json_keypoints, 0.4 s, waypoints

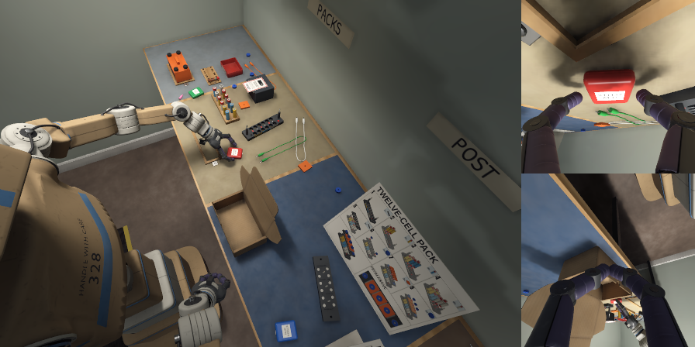R 338 -156 991, 27 40 -87, -83 56 0, 0, tips 0 -6 146, 0 7 147. L 590 347 877, 54 -31 -79, 50 87 0, 67, tips 0 43 146, 0 -40 147. Base. Camera 382 -320 1869, 24 44 -86, 90 -43 3
{"right": {"points": [305.5, -204.3, 1096.1, 346.4, -161.4, 991.3, 329.9, -150.2, 991.3], "thumb": [0.0, -5.5, 146.2], "index": [0.0, 7.5, 146.8]}, "left": {"points": [526.1, 383.8, 971.3, 611.9, 384.7, 876.9, 568.9, 309.3, 877.0], "thumb": [0.0, 43.2, 146.0], "index": [0.0, -40.2, 146.6]}, "base": [0.0, 0.0, 0.000]}

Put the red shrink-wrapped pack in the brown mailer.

{"right": {"points": [304.8, -203.9, 1096.2, 346.2, -161.2, 991.5, 329.7, -149.8, 991.5], "thumb": [0.0, -1.3, 144.4], "index": [0.0, 2.5, 144.8]}, "left": {"points": [526.0, 383.5, 960.3, 613.2, 387.3, 866.0, 568.0, 307.3, 865.8], "thumb": [0.0, 44.1, 146.3], "index": [0.0, -44.6, 146.6]}, "base": [0.4, -0.7, 0.000]}
